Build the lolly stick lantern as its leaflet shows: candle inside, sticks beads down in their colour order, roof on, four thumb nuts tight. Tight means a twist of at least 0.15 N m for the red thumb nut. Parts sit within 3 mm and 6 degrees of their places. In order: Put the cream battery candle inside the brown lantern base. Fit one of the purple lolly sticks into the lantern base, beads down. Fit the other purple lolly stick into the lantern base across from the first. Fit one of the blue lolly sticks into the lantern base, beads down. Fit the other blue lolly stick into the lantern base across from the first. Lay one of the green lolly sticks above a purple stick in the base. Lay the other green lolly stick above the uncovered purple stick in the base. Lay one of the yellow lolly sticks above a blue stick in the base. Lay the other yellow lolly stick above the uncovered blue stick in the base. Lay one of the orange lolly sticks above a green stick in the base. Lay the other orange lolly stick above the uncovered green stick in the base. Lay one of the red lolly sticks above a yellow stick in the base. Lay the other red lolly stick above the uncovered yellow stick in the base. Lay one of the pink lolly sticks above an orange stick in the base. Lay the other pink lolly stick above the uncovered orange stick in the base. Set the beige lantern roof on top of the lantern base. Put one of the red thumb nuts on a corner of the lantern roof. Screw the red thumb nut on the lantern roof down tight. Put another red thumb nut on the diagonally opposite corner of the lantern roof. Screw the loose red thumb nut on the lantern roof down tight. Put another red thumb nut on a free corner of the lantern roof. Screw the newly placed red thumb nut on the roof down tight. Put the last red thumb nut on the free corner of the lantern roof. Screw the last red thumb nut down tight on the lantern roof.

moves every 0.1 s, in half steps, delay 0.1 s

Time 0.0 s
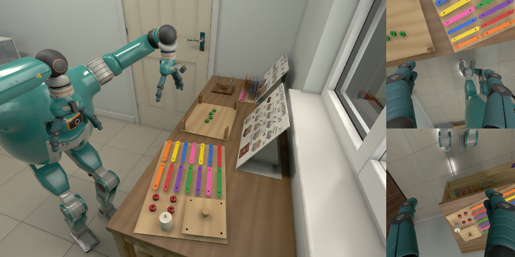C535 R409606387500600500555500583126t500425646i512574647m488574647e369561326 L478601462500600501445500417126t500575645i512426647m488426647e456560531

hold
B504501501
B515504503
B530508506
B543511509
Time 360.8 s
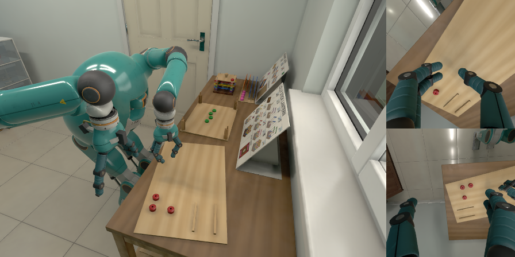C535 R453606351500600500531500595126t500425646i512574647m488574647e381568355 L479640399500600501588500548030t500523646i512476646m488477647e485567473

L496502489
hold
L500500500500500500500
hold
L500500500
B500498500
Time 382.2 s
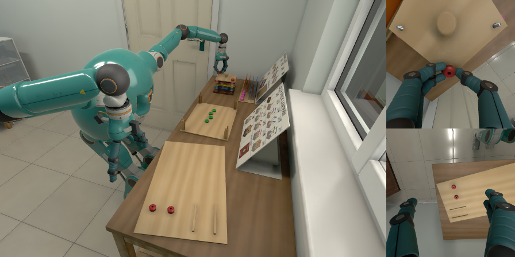C535 R458606362500600500531500595126t500425646i512574647m488574647e386567366 L555638638500600500410500457016t500516645i512483646m488484646e484568618

Lt500504500i500496500m500496500
hold
Lt500503500
Lt500502500
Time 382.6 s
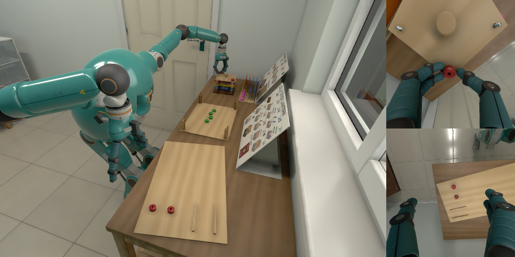C535 R458606362500600500531500595126t500425646i512574647m488574647e386567366 L555639638500600500409500458025t500521645i512479646m488479646e484568618

hold
Lt500501500
Li500499500
hold
L500498500500492500500
L502498500500454500500
L502500500498412502500
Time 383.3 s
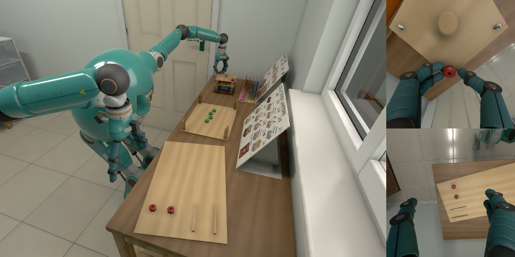C535 R458606362500600500531500595126t500425646i512574647m488574647e386567366 L555638638500600500413500451027t500523645i512478646m488479646e484567618

L502502498498394502500
L502500498500392500500
L502498500500390500500
L502498500500390500500
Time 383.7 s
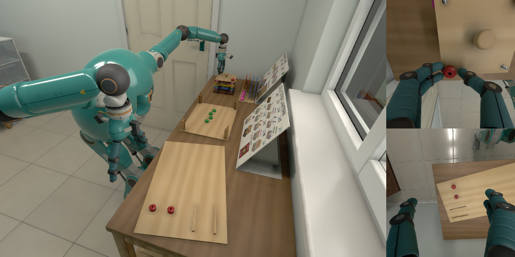C535 R458606362500600500531500595126t500425646i512574647m488574647e386567366 L556638638500600500473500404027t500523645i512478646m488479646e485568618

L502500500498390502500
L502500500498390500500
L502500502500390500500
L502498502500390502500
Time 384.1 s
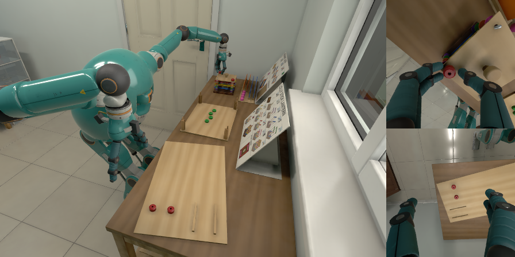C535 R458606362500600500531500595126t500425646i512574647m488574647e386567366 L556638638500600500545499410027t500523645i512478646m488479646e485569618

L500500502500390502500
L500500502500390500500
L500500502500392500500
L500500502498390502500
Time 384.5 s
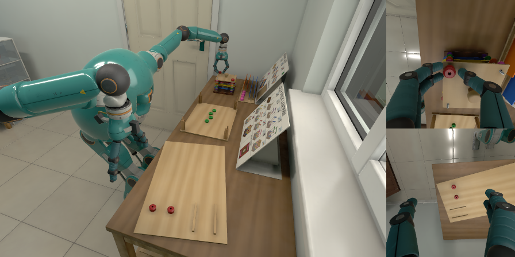C535 R458606362500600500531500595126t500425646i512574647m488574647e386567366 L556638639500600500596500473027t500523645i512478646m488479646e485569618

L500500502498390500500e498504502
L498500502500390500500
L498498500500390502500
L498498502500390502500
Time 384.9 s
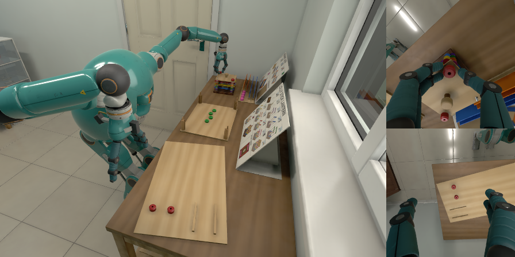C535 R458606362500600500531500595126t500425646i512574647m488574647e386568366 L556638639500600500585500553027t500523645i512478646m488479646e485569618

L498500500500390500500
L498500500500390500500
L498500500498390500500
L498500500498390500500
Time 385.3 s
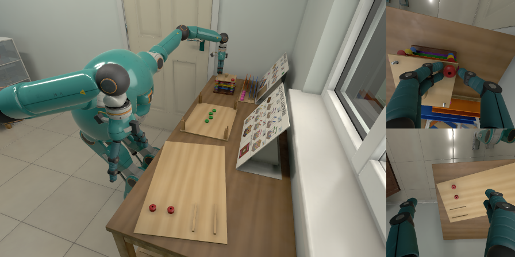C535 R458606362500600500531500595126t500425646i512574647m488574647e386568366 L556638639500600500517500598027t500523645i512478646m488479646e485568618

L498500498498390502500
L498500498498390502500
L498500498500390500500
L500498498500390500500t500496500i500504500m500503500
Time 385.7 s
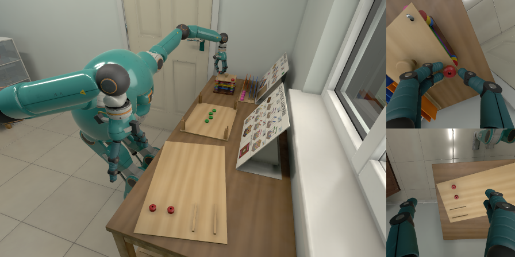C535 R458606362500600500531500595126t500425646i512574647m488574647e386568366 L555638639500600500430500572027t500523645i512478646m488479646e485567617

L500498498498390502500t500495500m500504500
L500500500498398502500i500504500
L500502500500438500500t500497500i500504500m500504500
L500500500500486500500t500495498i500504499m500503499
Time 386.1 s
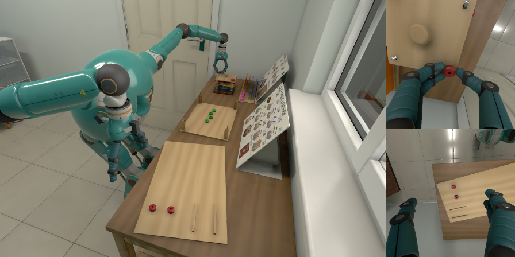C535 R458606362500600500531500595126t500425646i512574647m488574647e386568366 L555638639500600499400500509020t500519645i512481646m488482646e486565615

L500500500500544500500t500488495i500508497m500508497
L500502500500588498500t500484493i500512496m500511496
L500500500500606498500t500486494i500510496
L502500500502610500500t500487495i500509497
